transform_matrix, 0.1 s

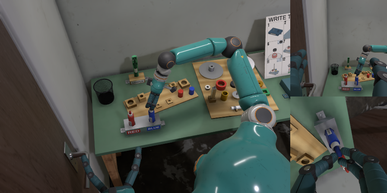R 491 -62 159, 8 41 -91, -55 78 30, 0, tips 0 -9 146, 12 12 147, -12 5 146. L 317 295 428, 77 -63 11, -63 -78 -3, 126, tips 0 75 145, 12 -74 147, -12 -74 147. Base. Camera 11 456 1068, 45 -46 -77, -76 -65 -6
right matrix: -0.828 -0.554 0.085 0.491 -0.477 0.776 0.412 -0.062 -0.294 0.301 -0.907 0.159; gripper: 0.000; thumb: 0.000 -0.009 0.146; index: 0.012 0.012 0.147; middle: -0.012 0.005 0.146
left matrix: -0.103 -0.628 0.771 0.317 0.046 -0.777 -0.627 0.295 0.994 -0.029 0.109 0.428; gripper: 0.126; thumb: 0.000 0.075 0.145; index: 0.012 -0.074 0.147; middle: -0.012 -0.074 0.147
base: 0.000 0.000 0.000

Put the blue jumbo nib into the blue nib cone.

right matrix: -0.828 -0.554 0.085 0.491 -0.477 0.777 0.412 -0.062 -0.294 0.300 -0.907 0.153; thumb: 0.000 -0.006 0.144; index: 0.012 0.006 0.145; middle: -0.012 0.005 0.145
